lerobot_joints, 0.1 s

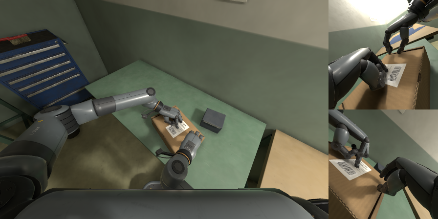R joints -23 19 -58 123 -76 -90 87, 346 -133 109, 41 -29 -87, 68 -54 50, 21, tips 17 28 123, 25 66 125, 6 65 124, -14 66 121. L joints 55 41 -68 93 131 -51 -71, 435 -71 94, -27 -40 -88, 21 86 -46, 0, tips 24 -44 81, 24 -51 125, 6 -44 75, -13 -40 67. Torso joints 692. Base. Head 0 52. Camera 124 0 640, 62 0 -79, 0 -100 0
{"right_j1.pos": -23.5, "right_j2.pos": 18.7, "right_j3.pos": -57.7, "right_j4.pos": 122.8, "right_j5.pos": -75.7, "right_j6.pos": -90.5, "right_j7.pos": 87.1, "right_grip.pos": 22, "right_thumb_x.pos": 17.0, "right_thumb_y.pos": 28.2, "right_thumb_z.pos": 123.5, "right_index_x.pos": 25.2, "right_index_y.pos": 65.9, "right_index_z.pos": 124.7, "right_middle_x.pos": 5.6, "right_middle_y.pos": 65.4, "right_middle_z.pos": 124.0, "right_ring_x.pos": -14.3, "right_ring_y.pos": 66.3, "right_ring_z.pos": 121.0, "left_j1.pos": 54.9, "left_j2.pos": 41.0, "left_j3.pos": -68.1, "left_j4.pos": 93.1, "left_j5.pos": 131.1, "left_j6.pos": -51.4, "left_j7.pos": -70.5, "left_grip.pos": 0, "left_thumb_x.pos": 24.0, "left_thumb_y.pos": -43.8, "left_thumb_z.pos": 80.5, "left_index_x.pos": 23.8, "left_index_y.pos": -50.8, "left_index_z.pos": 124.9, "left_middle_x.pos": 5.6, "left_middle_y.pos": -44.0, "left_middle_z.pos": 75.0, "left_ring_x.pos": -13.1, "left_ring_y.pos": -40.2, "left_ring_z.pos": 67.1, "t1.pos": 692.5, "forward.pos": 0.0, "left.pos": 0.0, "turn_left.pos": 0.0, "pan.pos": 0.0, "tilt.pos": 52.1}

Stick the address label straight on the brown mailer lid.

{"right_j1.pos": -23.3, "right_j2.pos": 18.8, "right_j3.pos": -57.4, "right_j4.pos": 122.3, "right_j5.pos": -75.5, "right_j6.pos": -90.3, "right_j7.pos": 87.3, "right_grip.pos": 29, "right_thumb_x.pos": 16.0, "right_thumb_y.pos": 21.2, "right_thumb_z.pos": 124.5, "right_index_x.pos": 25.7, "right_index_y.pos": 66.1, "right_index_z.pos": 124.8, "right_middle_x.pos": 5.6, "right_middle_y.pos": 65.5, "right_middle_z.pos": 124.0, "right_ring_x.pos": -14.5, "right_ring_y.pos": 66.4, "right_ring_z.pos": 120.9, "left_j1.pos": 54.1, "left_j2.pos": 42.7, "left_j3.pos": -68.0, "left_j4.pos": 94.6, "left_j5.pos": 131.1, "left_j6.pos": -51.6, "left_j7.pos": -70.7, "left_grip.pos": 0, "left_thumb_x.pos": 24.0, "left_thumb_y.pos": -44.0, "left_thumb_z.pos": 80.2, "left_index_x.pos": 23.8, "left_index_y.pos": -49.5, "left_index_z.pos": 124.1, "left_middle_x.pos": 5.6, "left_middle_y.pos": -44.0, "left_middle_z.pos": 74.9, "left_ring_x.pos": -13.0, "left_ring_y.pos": -40.2, "left_ring_z.pos": 67.0, "t1.pos": 692.0, "forward.pos": 0.0, "left.pos": 0.0, "turn_left.pos": 0.0, "pan.pos": 0.1, "tilt.pos": 52.1}
